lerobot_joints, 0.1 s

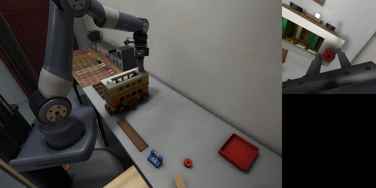R joints -38 34 73 0 73 -125, 449 300 218, 0 0 -100, 29 96 0, 44. Torso joints 457. Base. Camera 337 -426 594, 12 78 -62, 99 -16 -2
{"j1.pos": -37.6, "j2.pos": 33.9, "j3.pos": 73.4, "j4.pos": -0.1, "j5.pos": 72.7, "j6.pos": -125.2, "grip.pos": 40, "t1.pos": 456.6, "forward.pos": 0.0, "left.pos": 0.0, "turn_left.pos": 0.0}

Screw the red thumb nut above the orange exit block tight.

{"j1.pos": -37.6, "j2.pos": 33.9, "j3.pos": 73.4, "j4.pos": -0.1, "j5.pos": 72.8, "j6.pos": -151.2, "grip.pos": 40, "t1.pos": 456.6, "forward.pos": 0.0, "left.pos": 0.0, "turn_left.pos": 0.0}
